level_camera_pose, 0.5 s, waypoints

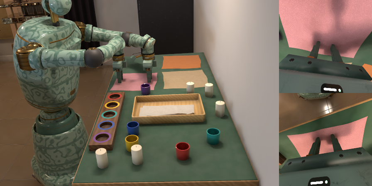R -163 654 1536, -1 100 0, 14 1 99, 36. L 6 653 1513, 0 100 -1, 16 1 99, 36. Base. Camera 1467, -3 44 90, 100 8 0
R459663634499600500514501599036 L501663628500600499516501599036 B500500500

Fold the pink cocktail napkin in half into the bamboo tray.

R459664634499600500513500599036 L502664628500600500516500599026
